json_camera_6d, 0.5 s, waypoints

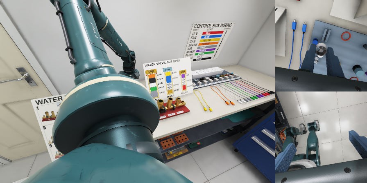R 355 290 -101, 0 79 62, 33 59 -74, 110. L -49 -23 642, 0 79 61, -94 21 -26, 22. Base. Head 71 38. Camera 533, 0 -79 -62
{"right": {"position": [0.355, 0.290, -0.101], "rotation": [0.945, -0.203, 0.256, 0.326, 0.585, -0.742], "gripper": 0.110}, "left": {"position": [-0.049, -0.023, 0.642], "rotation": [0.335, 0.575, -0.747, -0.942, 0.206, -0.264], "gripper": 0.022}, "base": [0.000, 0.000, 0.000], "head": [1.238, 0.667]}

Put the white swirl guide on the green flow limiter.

{"right": {"position": [0.355, 0.290, -0.101], "rotation": [0.945, -0.202, 0.256, 0.326, 0.586, -0.742], "gripper": 0.110}, "left": {"position": [0.106, -0.008, 0.590], "rotation": [-0.142, 0.606, -0.783, -0.990, -0.088, 0.111], "gripper": 0.012}, "base": [0.000, 0.000, 0.000], "head": [1.238, 0.667]}
